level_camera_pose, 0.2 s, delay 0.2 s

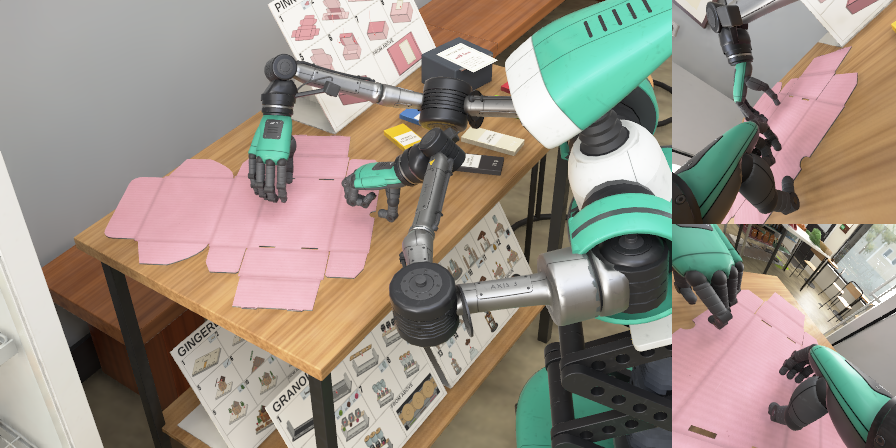R -159 1004 1399, 1 100 0, -22 0 -98, 44, tips 15 18 124, 21 77 125, 4 79 125, -12 79 122, -28 81 109. L -5 1018 1325, -25 97 -2, 85 21 -48, 25, tips 16 -19 106, 16 -74 107, 6 -43 74, -10 -41 66, -21 -39 60. Base. Camera 1040, -4 62 79, 100 6 0
R460751600501600500478500402044t500500500i500500500m500500500r500500500l500500500 L499755581475597498585521452025t500500500i500500500m500500500r500500500l500500500 B500500500

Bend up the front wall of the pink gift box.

R460753600500600500478500402048t500497500i500502500 L499756581475597498585522452025i500499500m500500501r500501500
